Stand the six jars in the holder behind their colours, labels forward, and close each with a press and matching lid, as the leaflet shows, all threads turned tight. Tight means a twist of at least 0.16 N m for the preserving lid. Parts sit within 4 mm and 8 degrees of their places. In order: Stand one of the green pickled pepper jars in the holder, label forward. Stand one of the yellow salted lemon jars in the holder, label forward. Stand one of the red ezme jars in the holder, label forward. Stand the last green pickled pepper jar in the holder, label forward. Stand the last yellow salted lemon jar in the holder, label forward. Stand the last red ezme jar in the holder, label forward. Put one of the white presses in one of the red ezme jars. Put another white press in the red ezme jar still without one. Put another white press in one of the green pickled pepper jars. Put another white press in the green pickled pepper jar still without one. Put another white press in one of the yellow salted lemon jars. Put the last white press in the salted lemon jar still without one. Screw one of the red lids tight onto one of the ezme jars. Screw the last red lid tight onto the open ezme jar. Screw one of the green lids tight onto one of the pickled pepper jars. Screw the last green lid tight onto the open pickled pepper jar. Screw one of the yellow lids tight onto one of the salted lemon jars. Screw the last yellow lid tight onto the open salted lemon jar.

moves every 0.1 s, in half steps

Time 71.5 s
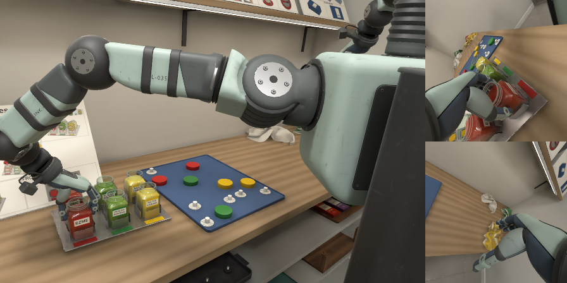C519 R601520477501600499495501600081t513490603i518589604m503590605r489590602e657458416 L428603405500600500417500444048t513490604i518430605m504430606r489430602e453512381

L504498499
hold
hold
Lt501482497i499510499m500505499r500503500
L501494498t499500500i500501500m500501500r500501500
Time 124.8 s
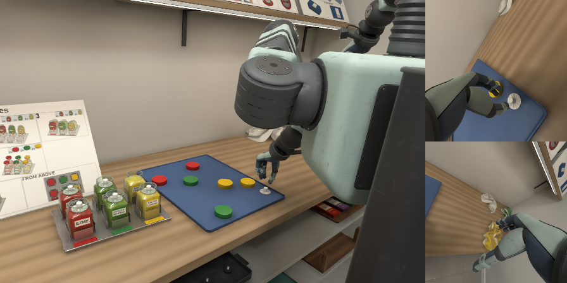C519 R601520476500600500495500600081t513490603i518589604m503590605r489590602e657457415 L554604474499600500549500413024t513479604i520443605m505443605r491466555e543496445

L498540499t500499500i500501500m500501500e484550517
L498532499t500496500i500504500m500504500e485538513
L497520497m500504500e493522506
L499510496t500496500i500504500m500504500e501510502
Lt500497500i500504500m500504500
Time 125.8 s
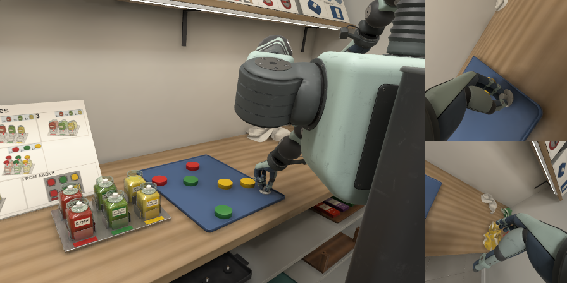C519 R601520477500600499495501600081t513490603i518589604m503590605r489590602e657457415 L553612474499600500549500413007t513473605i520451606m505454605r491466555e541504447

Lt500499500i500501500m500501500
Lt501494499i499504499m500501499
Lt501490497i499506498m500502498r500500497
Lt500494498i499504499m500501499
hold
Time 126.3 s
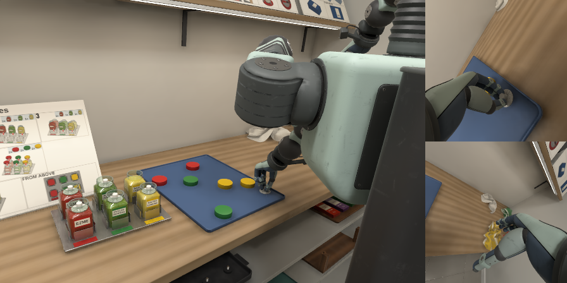C519 R601520477500600499495501600081t513490603i518589604m503590605r489590602e657457415 L553612474499600500549500413005t512471604i520451606m505456604r491466553e541504447

L499496498t501493498i499506498m500501499r500500498
L497476497r500500498
L491454496r500500498
L471448492r500500498
L444454485
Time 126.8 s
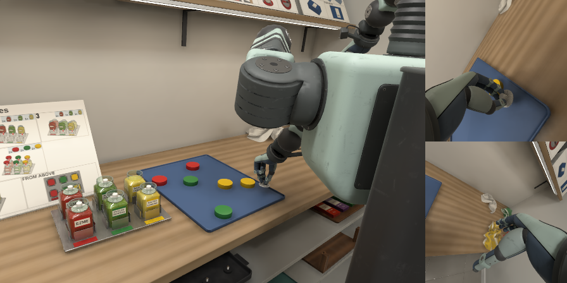C519 R601520477500600499495501600081t513490603i518589604m503590605r489590602e657457415 L551604473499600500549500413004t512471604i520451605m506456604r491466550e538497446

L413464480t502492498r500499498
L393470475i499506498
L383474471m499502500
L381474472500498500500t502491497i498507497r500499499
L383474471t503490497e374472460
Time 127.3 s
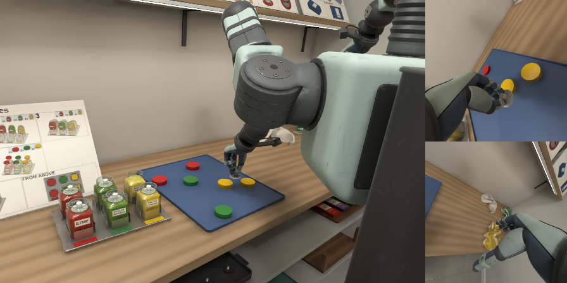C519 R601520477500600499495501600081t513490603i518589604m503590605r489590602e657457415 L523596467499600500549500413003t512470604i520451605m505457604r491465548e515486442

L383472471i498508497m500502499r500499499e364474442
L384474473500498500500i499509497
L384474473
L384472473
L384472473
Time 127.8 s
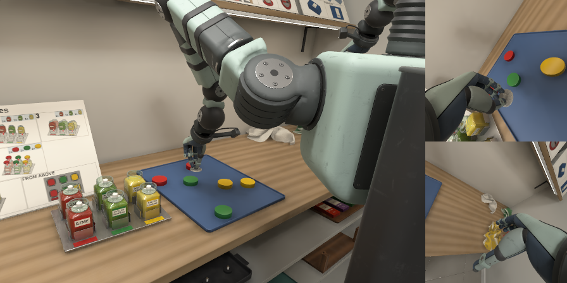C519 R601520477501600499495501600081t513490603i518589604m503590605r489590602e657457416 L491589460500600500550500414002t512469604i521451606m505458603r491464547e479480418

L383474471501500502500
L385476471i497510497m500499501
L390484472500498500500e482484424
L390490472e516464475
L399492475e524466503
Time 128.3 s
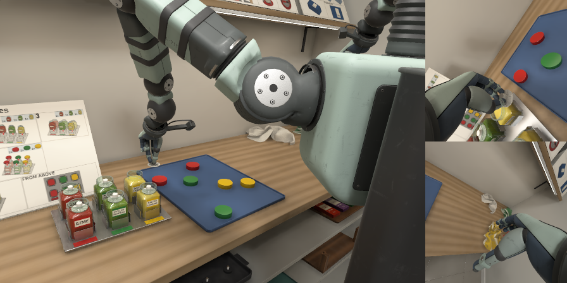C519 R601520476501600500495500600081t513490603i518589604m503590605r489590602e657457416 L460585453501600500551499414002t512469604i520451606m505458604r491464547e467477393

L415492481e518480513
L439496484e514490519
L463496488e512494521
L483498492e508498514
Le502500508
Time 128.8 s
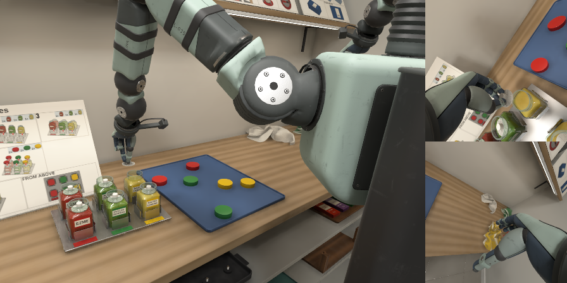C519 R601520476501600500495501600081t513490603i518589604m503590605r489590602e657458416 L445584449500600500551500414002t512469604i520451606m505458604r491464547e471474397

hold
hold
hold
hold
L504496499
L506496498
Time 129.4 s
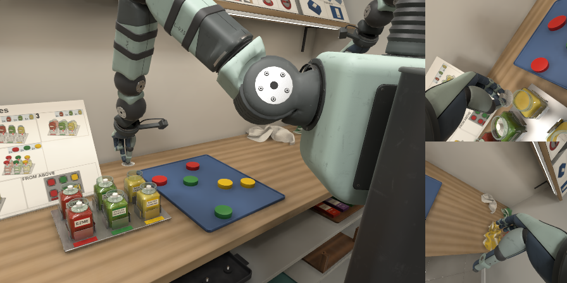C519 R601520476501600499495501600081t513490603i518589604m503590605r489590602e657457416 L446584450500600500551500414002t512469604i520451606m505458604r491464547e471474397

hold
hold
hold
L513506496e507502517
L526516495i498511495e511504530
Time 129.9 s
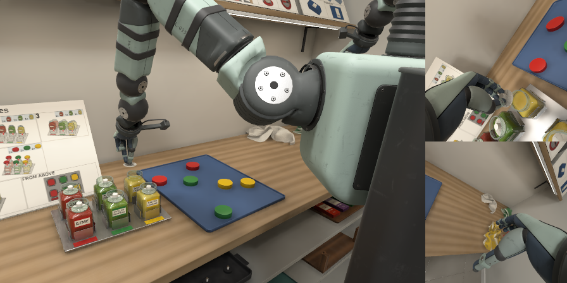C519 R601520476501600500495500600081t513490603i518589604m503590605r489590602e657457416 L448585449500600500551500414002t512469604i520451606m505458604r491464547e471474398

L527524494e502512529
L520528496e493520519
L509528495
L503524497
L501520498
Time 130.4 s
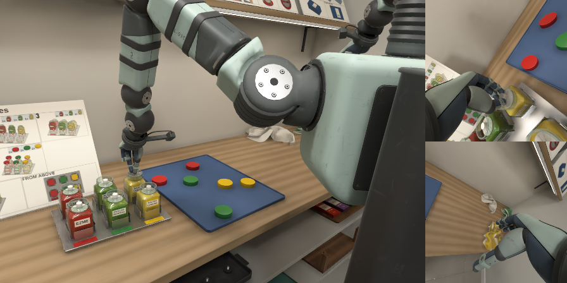C519 R601520476501600500495500600081t513490603i518589604m503590605r489590602e657458415 L451592449500600500551500414002t512469604i520451605m505458604r491464547e470478403

L503516497
L502508499
hold
hold
hold
L503496497t503493498i498508497
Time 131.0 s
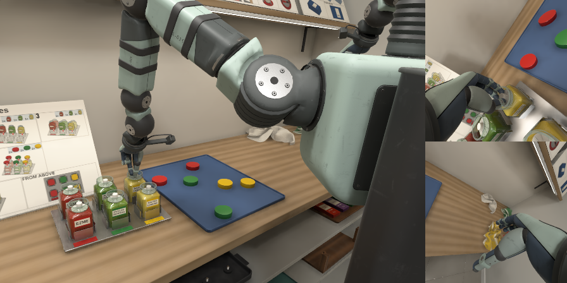C519 R601520477501600500495501600081t513490603i518589604m503590605r489590602e657458415 L451594449500600500551500414002t512469604i520451605m505458604r491464547e469480404

L503494497t501498499i499503499
L501492498t500501500i500499500
Lm500499500
L502494499t500501500m500498500
L502490499t500499500m500499500
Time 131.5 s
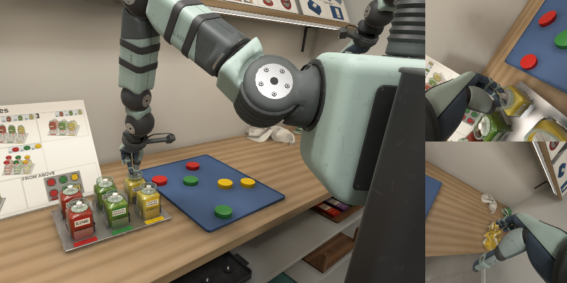C519 R601520476501600500495501600081t513490603i518589604m503590605r489590602e657458415 L451593449500600500551500414005t511471604i521449606m505457604r491464547e469480404

L501480498t500501500i500499500m500497500
L502472499500498500500t500506500i500495500m500493501r500500501
L509474508500496500500t501510500i500491499m500485501r500501504
L514480519500494500500t501512501i499490500m500485501r500501504
L517486528500490500500t501511500i499489500m500486500r500501505
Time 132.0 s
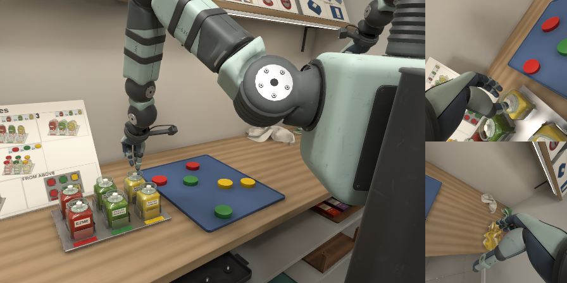C519 R601520476501600500495500600081t513490603i518589604m503590605r489590602e657458415 L452588451500600500554500416025t512480604i520441605m505443605r491465550e473475404

L517490539501488502500t500511500i500490500m500488500r500501504
L522492548501486502500t500511500i500490500m500488500r500501504
L528494552500484500500t500512500i500489500m500489500
L528498554500484500500m500491500
L528504552500484500500
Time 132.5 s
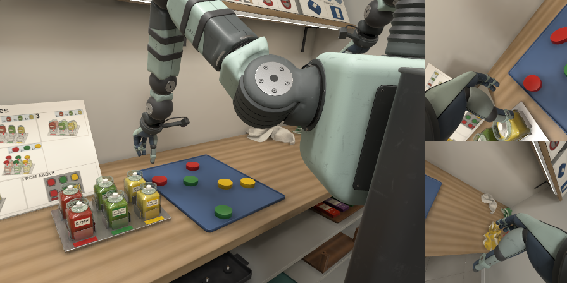C519 R601520477501600500495501600081t513490603i518589604m503590605r489590602e657458415 L458586464500600500564500424059t512497605i520425605m505425605r491466555e481475416

L524514545500484500500
L519524538500486500500
L515532531500488500500
L514536525500488500500
L512538519500488500500
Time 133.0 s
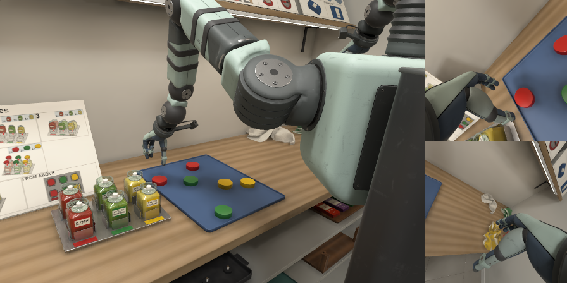C519 R601520477501600500495500600081t513490603i518589604m503590605r489590602e657457415 L462594475500600500574500433062t512498604i520423605m505423605r491466555e487483428

L511538516501488502500
L510532512501490502500
L507526508500492500500
L506518507500494500500
L503510503
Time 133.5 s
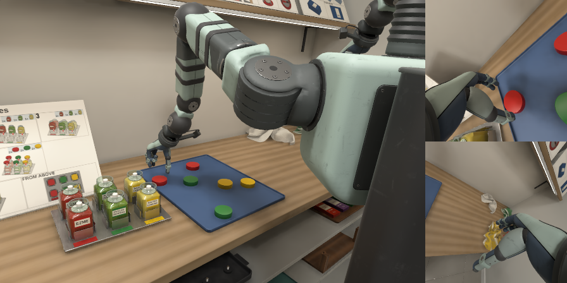C519 R601520477501600500495501600081t513490603i518589604m503590605r489590602e657457415 L464602479500600499580500439062t512498604i520423605m505423605r491466555e491491435

hold
hold
hold
L501512498
L501526498
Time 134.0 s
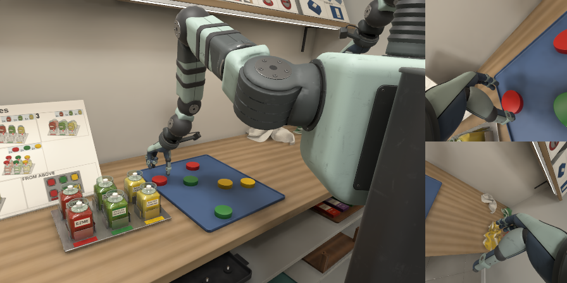C519 R601520476501600500495500600081t513490603i518589604m503590605r489590602e657457415 L464605479500600499580500440062t512498604i520423605m505423605r491466555e491493436

L501536496
L501540496t500498500i500501500m500502500
L501534496t500495500i500505500m500505500
L501520498t500495500
L502508499t500495500i500505500m500505500
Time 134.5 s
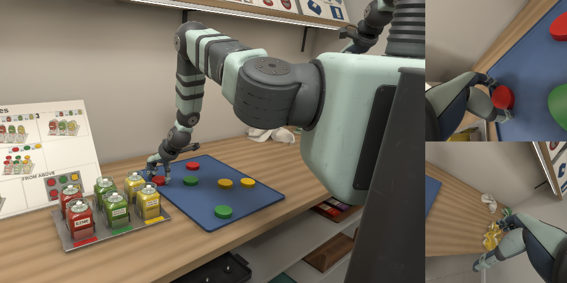C519 R601520477501600499495501600081t513490603i518589604m503590605r489590602e657457415 L464613479500600500580500440054t512494604i520428605m505428605r491466555e491500438

Lt500495500i500505500m500505500
Lt500495500i500505500m500505500
Lt500495500i500505500m500505500
L501498498t500498500i500501500m500501500
Lt501490500i500503500m500503500r500500499
Lt501483498i499506499m500506499r500500497
Lt501482497i499508499m500508498
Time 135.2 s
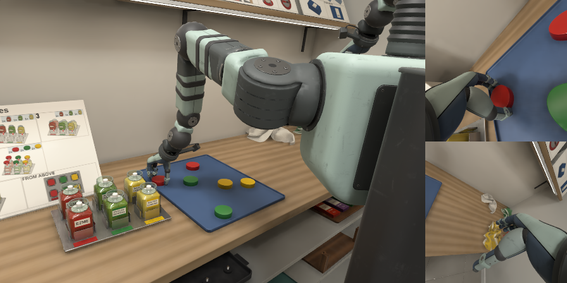C519 R601520477501600500495501600081t513490603i518589604m503590605r489590602e657457415 L464613479500600500580500440045t513490605i520432605m505432605r491466554e491501439

Lt501482497i499510499m500510498r500500498
Lr500500498
Lr500500498
Lr500500498
L501494498500498500500
